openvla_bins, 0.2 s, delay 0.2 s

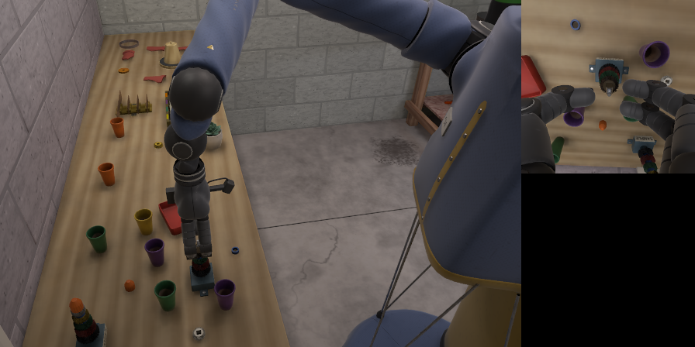R -138 148 926, -1 79 61, 19 60 -78, 31, tips 0 -28 158, 15 26 160, -15 26 160. Camera 1556, 1 -80 -60

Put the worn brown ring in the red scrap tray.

128 135 133 128 128 128 52 128 128 128 128 128 128 128 128 128
